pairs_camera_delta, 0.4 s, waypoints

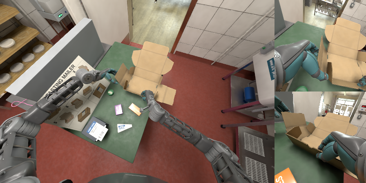R 41 33 712, -37 7 93, 16 -98 14, 0, tips 17 41 124, 22 53 125, 4 52 123, -12 51 120. L -152 -99 687, 70 41 58, -1 82 -57, 78, tips 15 -2 124, 20 -98 124, 4 -92 125, -13 -93 122. Base. Head 5 66. Camera 1567, 0 -41 -91

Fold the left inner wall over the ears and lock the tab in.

R: position x=-2 y=+3 z=+8 rotation rx=-0.7 ry=+0.0 rz=-0.1 thumb thumb_x=+3 thumb_y=+30 thumb_z=-15 index index_x=-3 index_y=-17 index_z=-8 middle middle_x=+1 middle_y=-7 middle_z=-3 ring ring_x=+0 ring_y=-1 ring_z=-1 | L: position x=+0 y=+0 z=-1 rotation rx=+2.4 ry=+1.0 rz=+1.8 grip=-5 thumb thumb_x=+0 thumb_y=+0 thumb_z=+0 index index_x=+1 index_y=+10 index_z=+2 middle middle_x=+0 middle_y=+0 middle_z=+0 ring ring_x=+0 ring_y=+0 ring_z=+0 | base forward=+0 left=+0 turn_left=+0.0
